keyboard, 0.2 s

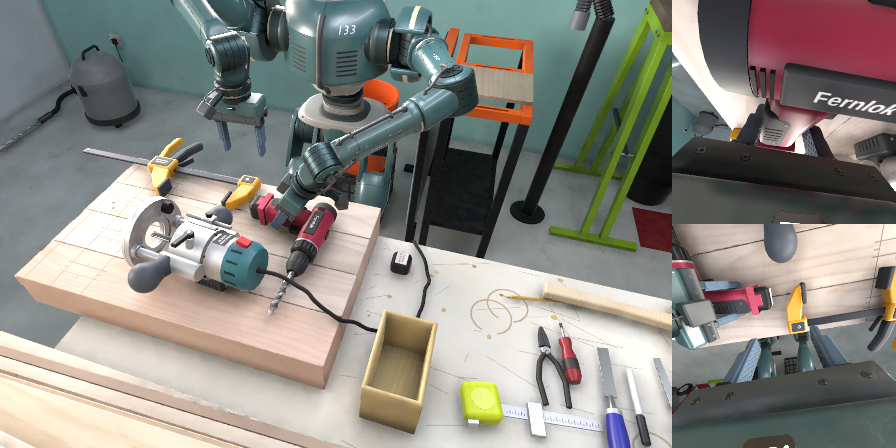R -201 555 801, 0 100 1, -97 0 25, 70. L -123 690 727, -45 87 21, -41 1 -91, 48. Camera 803, 0 70 71, 100 1 0

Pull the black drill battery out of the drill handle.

R> f16 s9 e20 L> x9
